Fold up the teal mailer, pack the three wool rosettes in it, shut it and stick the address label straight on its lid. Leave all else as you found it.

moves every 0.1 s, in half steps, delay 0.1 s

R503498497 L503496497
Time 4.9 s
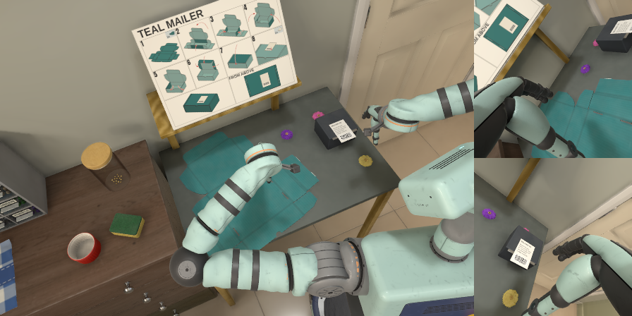C557 R575714404500600500492500600081t513490603i518589604m503590605e646640368 L496711376500600500508500400081t513510603i518411604m503410605e450688299

B498504504
B493514516
B485527530
B479539542
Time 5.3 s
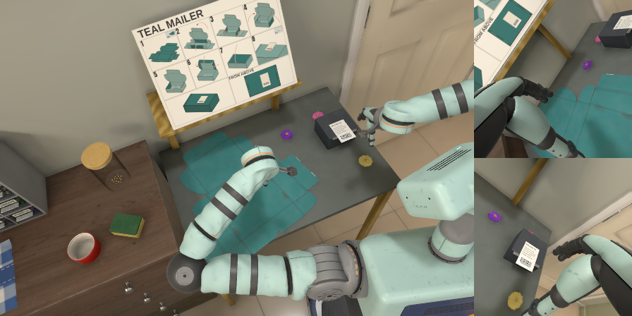C557 R566714401499600499487501599081t513490603i518589604m503590605e636640367 L488711369499600499513499401081t513510603i518411604m503410605e444688288

R484492488 B475546550
B473549554
B474547552
B478541545
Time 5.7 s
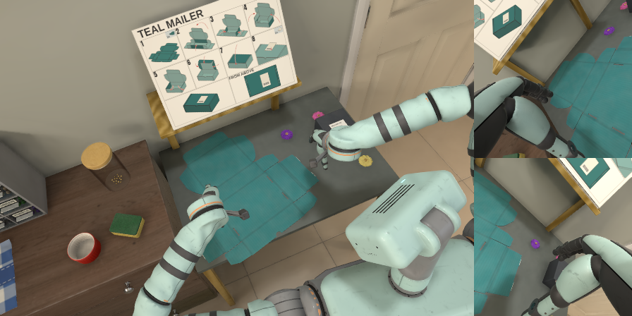C557 R525714380501600500471500596081t513490603i518589604m503590605e603640360 L453712336501600500529500404081t513510603i518411604m503410605e426688252

B483531535
B490518521
hold
hold
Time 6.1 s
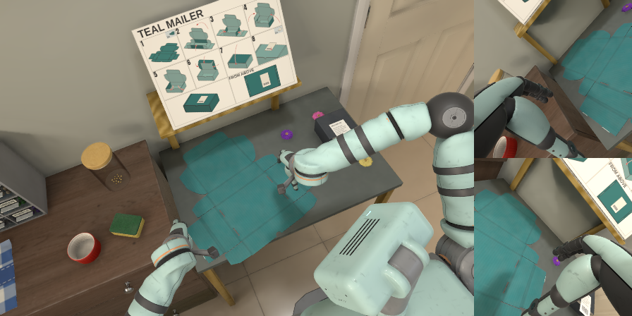C557 R510714369501600500465500594081t513490603i518589604m503590605e589641356 L441711321500600500536500407081t513510603i518411604m503410605e420686235

hold
hold
hold
hold
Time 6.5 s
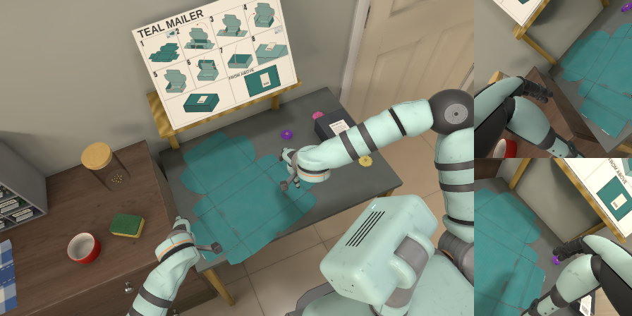C557 R511714371500600500465500594081t513490603i518589604m503590605e589640356 L442711322500600500535500406081t513510603i518411604m503410605e420688235

hold
hold
R504498501
R501498496499500501500
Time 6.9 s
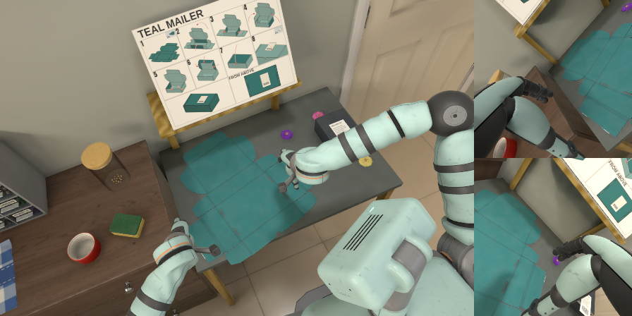C557 R511714371500600500465500594081t513490603i518589604m503590605e589641356 L442711322500600500535500406081t513510603i518411604m503410605e420688235

R498504487492502503500
R496512478479508508500e499512510
R492518466470512513500e502514513
R489522455457516518500e507522519
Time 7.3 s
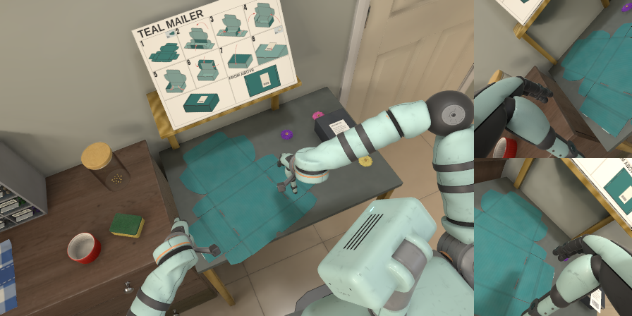C557 R509717365494599486469512594081t513490603i518589604m503590605e589642357 L442711322500600500535500406081t513510603i518411604m503410605e420688235

R484522443446522521500e504528522
R476516433435530525500e509534526
R469506427424538528500e510542531
R463492427414546530500e515546532
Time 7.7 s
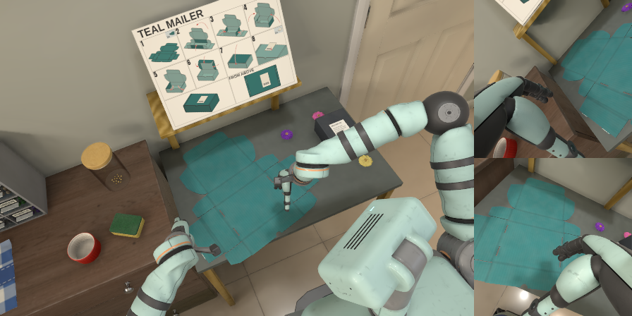C557 R503720350469578446484552584081t513490603i518589604m503590605e591649363 L442711322500600500535500406081t513510603i518411604m503410605e420688235

R458472436404556530500e516552533
R453456450395564527500e520556534
R453440474388570523500e522562533
R453432504381576520500e526570534
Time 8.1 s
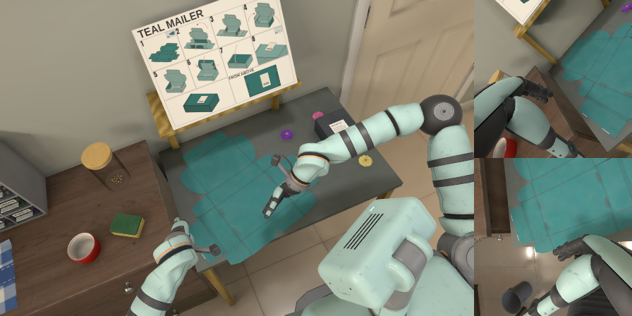C557 R491710339427517433498596527081t513490603i518589604m503590605e595660369 L442711322500600500535500406081t513510603i518411604m503410605e420688235

R458434538376582516500e530570529
R470442573372584509500e530568524
R483460600367586505500
R500486620365586501500
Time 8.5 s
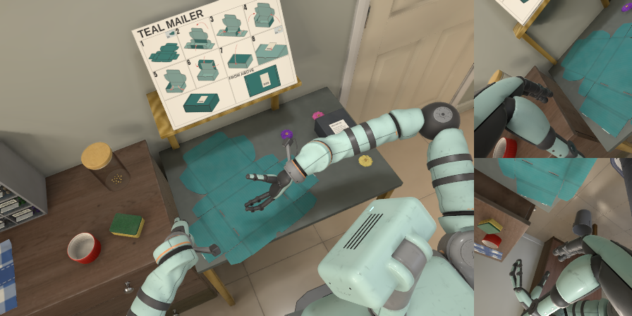C557 R482697356403475500480578441081t513490603i518589604m503590605e601674374 L442711322500600500535500406081t513510603i518411604m503410605e420688235

R519516629367582496500
R535546625369580493500
R550570612373578492500e534566504
R560588591379572488500e534566501
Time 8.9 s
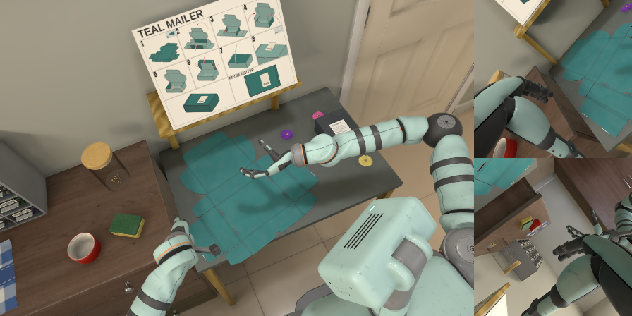C557 R489707385425517565435504424081t513490603i518589604m503590605e609688376 L442711322500600500535500406081t513510603i518411604m503410605e420688235

R568598568384566485500e535558497
R572600543393560485500e532550494
R571594520404554484500e529542494
R567584503415548484500e525536493
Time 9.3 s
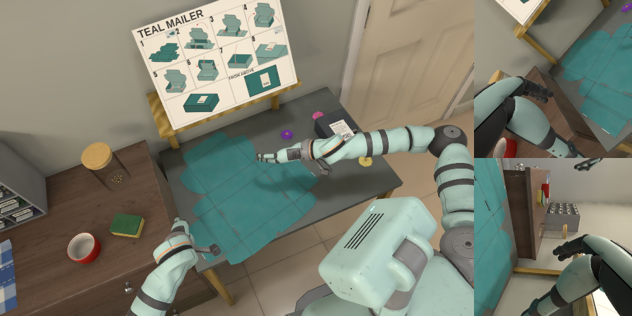C557 R506732396461576552408469476081t513490603i518589604m503590605e617699375 L442711322500600500535500406081t513510603i518411604m503410605e420688235

R560570492427542486500e524532492
R550556486437534487500e518524492
R541544481448526489500e514520494
R532530483461520492500e510514495
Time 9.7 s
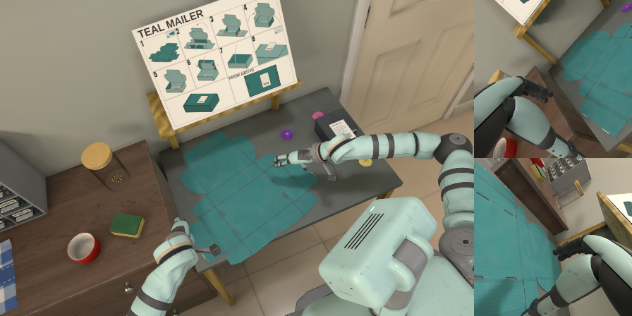C557 R517746392479597516404477516081t513490603i518589604m503590605e622705373 L442711322500600500535500406081t513510603i518411604m503410605e420688235

R522520487474512493500e505510497
R512508492487506496500e501506499
hold
hold
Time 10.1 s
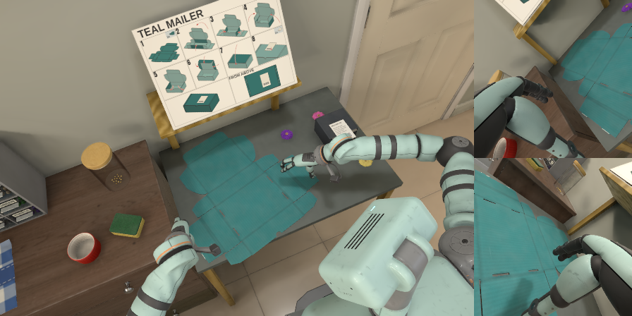C557 R520749390483598504405482525081t513490603i518589604m503590605e623706373 L442711322500600500535500406081t513510603i518411604m503410605e420688235

R501496499500500500500
hold
Lt501500500
Lt517490502i501494498m500497500
Lt542465496i502486493m500488497
Lt549440481i504473482m500477492
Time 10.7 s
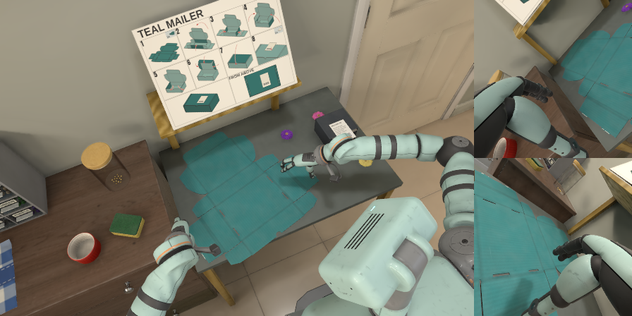C557 R520749390483598504405482525081t513490603i518589604m503590605e623706373 L442711322500600500535500406081t532500605i519406602m503406605e420688235

Lt528426465i504476482m500469485
Lt494433463m500477487
Lm500488491
Li500496495m500493494
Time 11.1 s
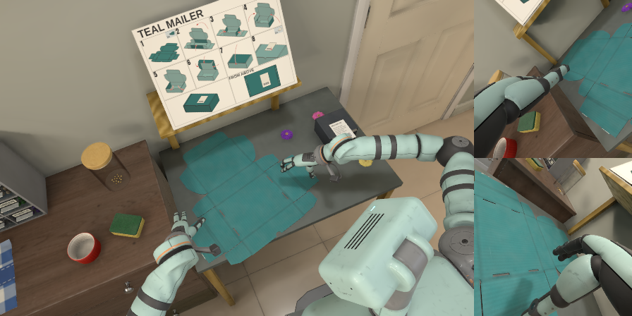C557 R520749390483598504405482525081t513490603i518589604m503590605e623706373 L442711322500600500535500406026t556419565i522385588m503376590e420688235

Lt490494498m500495495
Rt501500500 Lt495497499
Rt517510502i501506498m500503500 Lm500498498
Rt542535496i502514493m500511497 Li501497496m500499498
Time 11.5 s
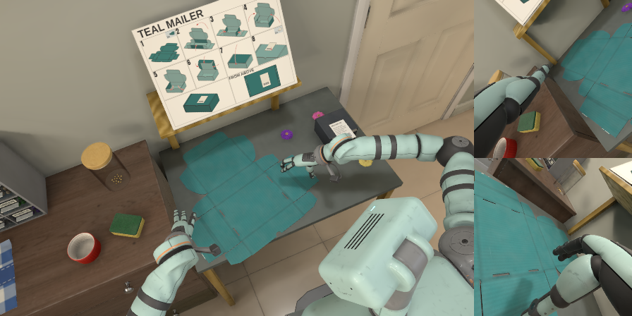C557 R520749390483598504405482525081t517491604i518590604m503590605e623706373 L442711322500600500535500406022t547413563i522384586m503372587e420688235

Rt549560481i504527482m500523492 Lt501501500m500498497
Rt528574465i504524482m500531485 Lt501500500
Rt494567463m500524487 Lt501500500i500499499m500498497
Rm500512491 Lt499500500i500497496
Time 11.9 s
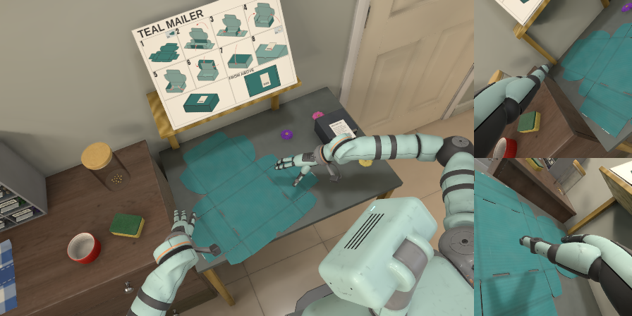C557 R520749390483598504405482525038t565568573i522615588m503622592e623706373 L442711322500600500535500406022t548413563i522383586m503373588e420688235

Ri500504495m500507493 Lt499500500
Rt491506498 Lt498499500i500497496m500498497
R501500499 L503500497t495498500
R501504499500498500500t498501499 L506512503501506501500t499499500
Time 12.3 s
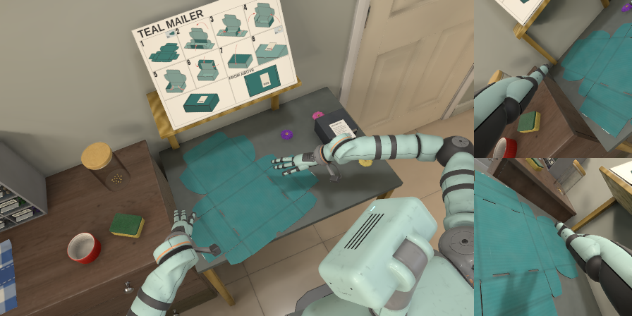C557 R520750390483598504405482525024t548587563i522616586m503629586e623706373 L442711322500600500535500406022t546412563i522382585m503373588e420688235

R503510497500494500500i501503496 L510530506503512500500
R501520496500492500500 L518554513504518498500
R498528496500490500500 L521574521506526500500t498499500
R498534496500486500500i500501499 L526592528508534500500e496572510
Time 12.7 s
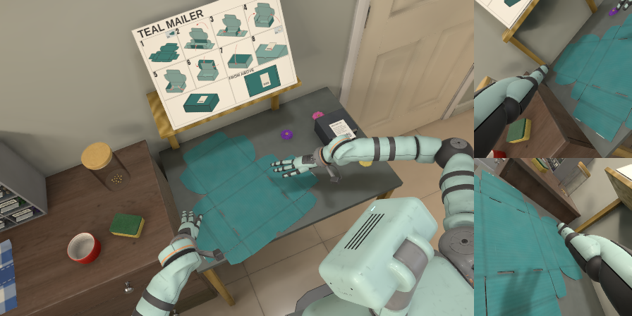C557 R520754389483598503403483519023t547587562i522617586m503629585e622709372 L445723326500600503522502402022t546412562i522382585m503373589e419694235

R498540496500484500500i500503496 L527604532510538501500e499602516
R497540497500484500500 L529606537510538501500e507616519
R497540497500484500500i500503496 L529608539511538499500e520620523
R497540495500484500500 L529608542511538499500t501500500e530614524
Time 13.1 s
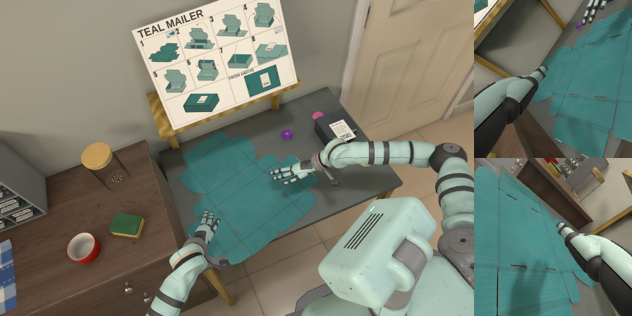C557 R519764389483599501402483507024t547587562i522618585m503629585e620714372 L451748334502600510493510401021t544412562i522382585m503373589e421718239

R497538495500486500500 L528604541510538501500e534602528
R498534496500486500500 L526594540508534500500e533584529
R497530497500488500500 L523582534507528501500t502501500e530564529
R499520499501492501500 L517558526507520501500t501500500
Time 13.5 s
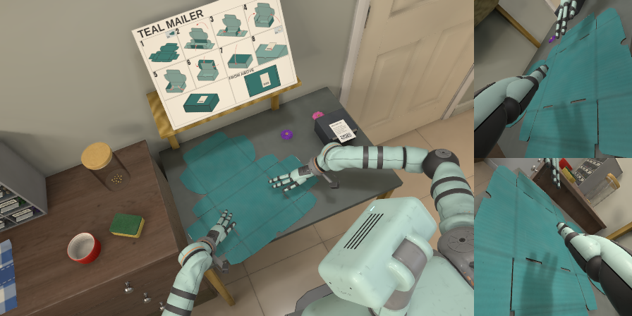C557 R518772388483599499402483496024t547587562i522618585m503629585e617720371 L457769343505599514468515407022t545412562i522382585m503373589e428736245

R500512497501496501500 L511534515503512500500
R500502497500498500500 L506512505501506501500
Lt499500500
L501498499t497499500
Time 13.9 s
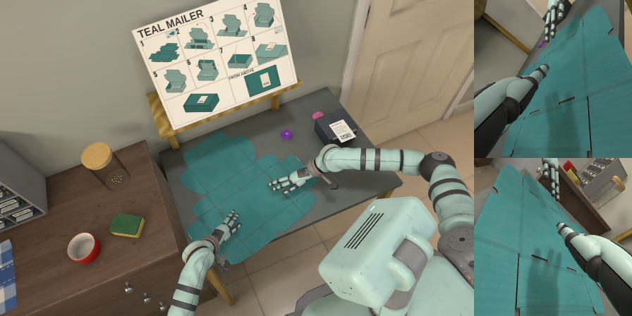C557 R518774388483599499402483494024t547587562i522618585m503629585e616721370 L458774346506599516462517409022t547413562i522382585m503373589e430739247

hold
Lt497499500
Lt501501500
R503496497 L503494497t503501500
R503494497 L503492497
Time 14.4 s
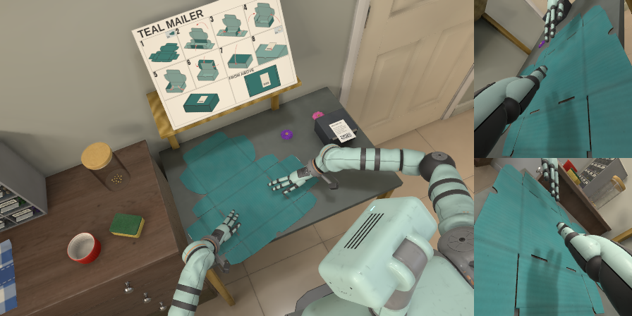C557 R518774388483599499402483494024t547587562i522618585m503629585e616721370 L458774346506599516462517409022t545412562i522382584m503373588e430739247

hold
hold
hold
R500512503 L499514501
R497530506 L497530506
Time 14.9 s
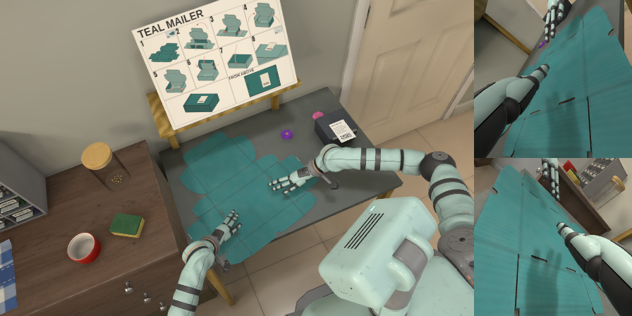C557 R518774388483599499402483494024t547587562i522618584m503629585e616722370 L458774346506599516462517409023t547413562i522382584m503373588e430740247

R496538504 L496538507
R499540504 L497538506500500500500
R499534501 L500532500
R501524499 L501524499
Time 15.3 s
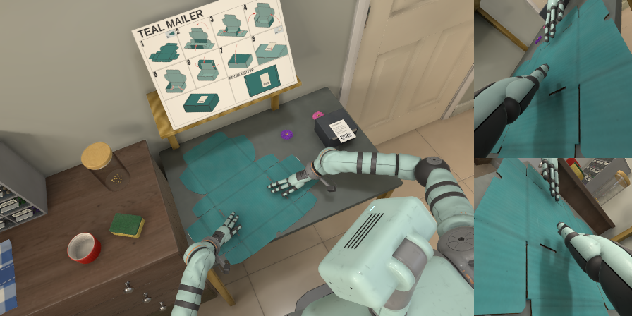C557 R517783390483599498402483494024t547587562i522618584m503629585e613728368 L457783347506599516462517409023t547413562i522382584m503373588e433744247

R503512497 L501514499m500499498
R505506494i500501498 L504506496m501500499
R516504482500502497500i501501498m501498502 L512504487497504500500i501499498
R530502463500504497500m502497503 L521504476496510502500i501499498m502503503e502502489
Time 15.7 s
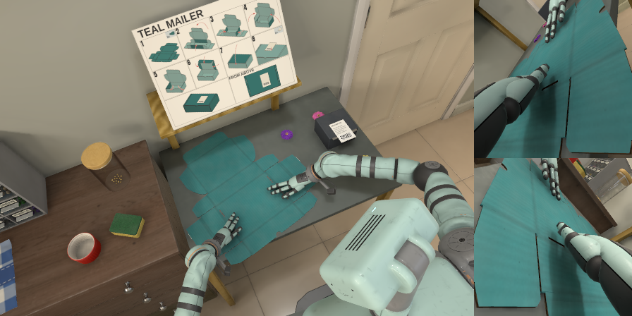C557 R517786389482598499402482494026t547587562i521620582m502631583e615729367 L458785346507598517462519409024t547413562i521380583m502371585e434744246

R545502446500506497500i502500499m502497504 L532504467496516502500i502499497m502501500
R556502437500508497500i502497502 L539502462496518502500m502504503
R558500441500508497500i503500499 L539502471496518502500i502499497m503501500
R557502451500508497500i503500498m503496504 L540504482496518502500i502499497m503504502
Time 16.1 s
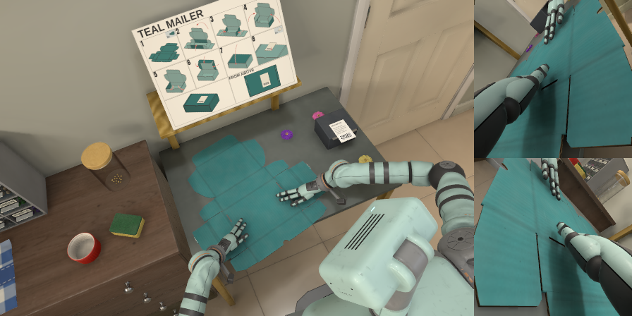C557 R528786378481598500402481500026t547587562i521620582m503631584e629727364 L464785340509598517453519414024t547413562i522380582m502371585e434744242

R563502460500508497500i502501497 L546504493496518502500m504501499
R572502468498508496500i502500497m502496504 L554502500496518502500i501501499m504503500
R575502473498508496500 L557500505496518502500i500500498m504500498
R574500477500506497500 L554498505496516502500i500498497m503502502
